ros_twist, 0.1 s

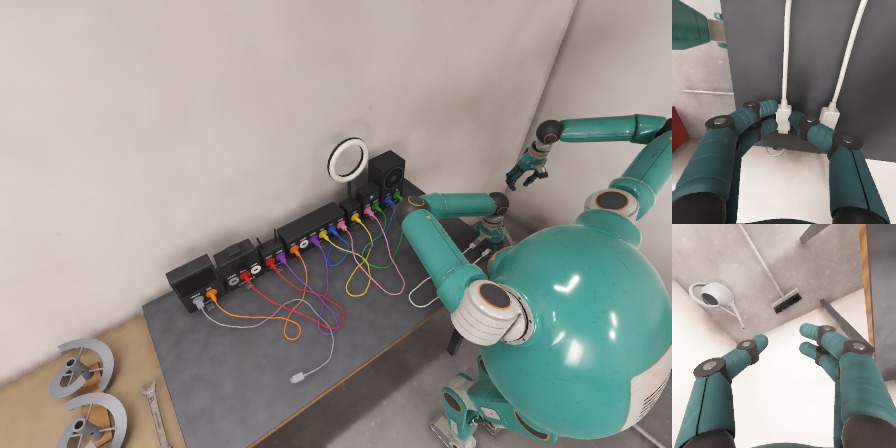R 381 -402 144, 13 -6 -99, 41 91 0, 34, tips 0 -26 146, 12 25 147, -12 25 146. L 296 -165 17, -5 -11 -99, 100 6 -6, 10, tips 0 13 144, 12 -14 146, -12 -14 146. Base. Camera -88 659 994, 60 -36 -72, -56 -83 -6

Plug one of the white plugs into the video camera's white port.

right_twist: {linear: {x: 0.000, y: 0.000, z: 0.000}, angular: {x: 0.00, y: 0.00, z: 0.00}}
right_gripper: {position: 0.034}
right_thumb: {thumb_x: 0.000, thumb_y: 0.000, thumb_z: 0.000}
right_index: {index_x: 0.000, index_y: 0.000, index_z: 0.000}
right_middle: {middle_x: 0.000, middle_y: 0.000, middle_z: 0.000}
left_twist: {linear: {x: 0.017, y: 0.011, z: 0.116}, angular: {x: -0.01, y: -0.02, z: 0.05}}
left_gripper: {position: 0.000}
left_thumb: {thumb_x: 0.000, thumb_y: 0.000, thumb_z: 0.000}
left_index: {index_x: 0.000, index_y: 0.000, index_z: 0.000}
left_middle: {middle_x: 0.000, middle_y: 0.000, middle_z: 0.000}
cmd_vel: {linear: {x: 0.000, y: 0.000}, angular: {z: 0.00}}
